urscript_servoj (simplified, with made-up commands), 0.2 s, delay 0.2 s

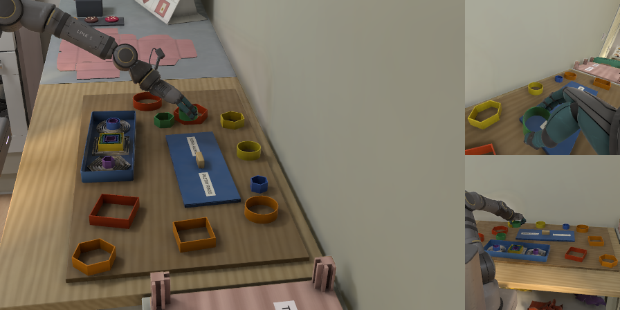R joints -40 45 -47 87 0 16 94, 676 19 953, 56 26 -79, 42 -91 0, 46, tips 13 9 105, 17 68 105, 3 68 105. Torso joints 516. Base. Camera 517 -1439 1661, 17 85 -50, 98 -17 3
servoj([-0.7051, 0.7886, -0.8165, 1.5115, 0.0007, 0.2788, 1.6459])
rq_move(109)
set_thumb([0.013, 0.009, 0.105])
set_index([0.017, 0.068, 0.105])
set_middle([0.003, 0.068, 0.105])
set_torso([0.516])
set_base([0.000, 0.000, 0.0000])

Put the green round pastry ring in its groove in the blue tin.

servoj([-1.3204, 0.7911, -1.2378, 1.9061, -0.0591, 0.3987, 2.0585])
rq_move(156)
set_thumb([0.014, 0.020, 0.104])
set_index([0.017, 0.060, 0.104])
set_middle([0.004, 0.064, 0.104])
